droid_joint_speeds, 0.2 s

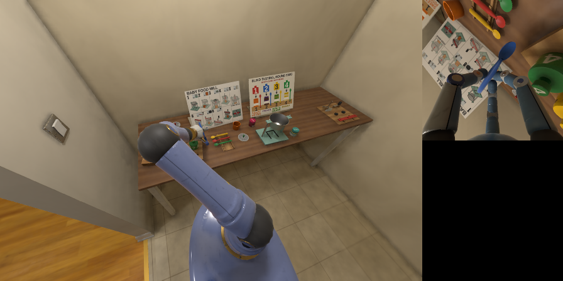R joints -52 50 -42 110 -82 12 16, 636 41 132, 64 -41 -65, 14 89 -43, 11, tips 0 -19 147, 7 5 146, -11 6 145. Torso joints 566. Base. Head -14 50. Camera 15 131 786, 62 -16 -77, -24 -97 0

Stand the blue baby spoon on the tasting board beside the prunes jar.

[0.05, -0.06, 0.37, -0.17, 0.28, 0.57, -1.19, 1.00, 0.000, 0.000, 0.000, 0.000, 0.000, 0.000, 0.000, 0.000, 0.000, 0.000, 0.000, 0.000, 0.00, 0.00, 0.00]
